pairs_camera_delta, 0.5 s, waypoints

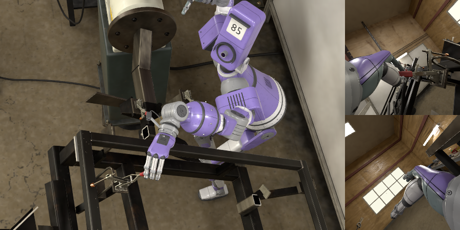R 6 -442 2224, -68 62 -40, -67 -74 -2, 96, tips 15 -12 123, 21 106 124, 4 106 125, -13 107 122. L -74 190 1824, -25 94 23, 18 -19 97, 0, tips 14 -40 123, 22 -54 125, 4 -47 124, -12 -47 122. Camera 3238, 7 -48 -87

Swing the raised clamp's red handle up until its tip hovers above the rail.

R: position x=+0 y=-1 z=+1 rotation rx=-0.1 ry=+0.0 rz=+0.0 | L: position x=-5 y=-7 z=-8 rotation rx=-1.3 ry=+3.8 rz=+1.5 grip=+1 thumb thumb_x=+4 thumb_y=-13 thumb_z=-5 index index_x=-2 index_y=+10 index_z=-4 middle middle_x=+0 middle_y=+1 middle_z=+0 ring ring_x=+0 ring_y=+0 ring_z=+0
